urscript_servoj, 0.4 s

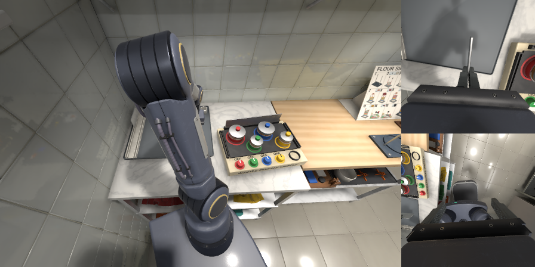R joints -33 16 10 68 -18 109 39, 368 -79 463, 0 0 -100, 0 -100 0, 110. L joints 20 -7 -49 121 -23 43 20, 127 516 142, -3 9 -100, 96 -26 -6, 3. Torso joints 531. Base. Head 68 52. Camera -1 71 718, 23 57 -79, 93 -37 0
servoj([-0.5708, 0.2802, 0.1812, 1.1903, -0.3214, 1.9064, 0.6801]) # right
rq_move(0) # right
servoj([0.3546, -0.1242, -0.8487, 2.1129, -0.4069, 0.7452, 0.3409]) # left
rq_move(247) # left
set_torso([0.531])
set_base([0.000, 0.000, 0.0000])
set_head([1.1864, 0.9089])

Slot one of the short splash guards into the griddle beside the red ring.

servoj([0.2609, -0.0630, -0.6069, 2.1507, -0.4694, 0.7409, 0.7636]) # left
rq_move(255) # left
set_base([0.000, 0.000, -0.0003])
set_head([1.1842, 0.9082])
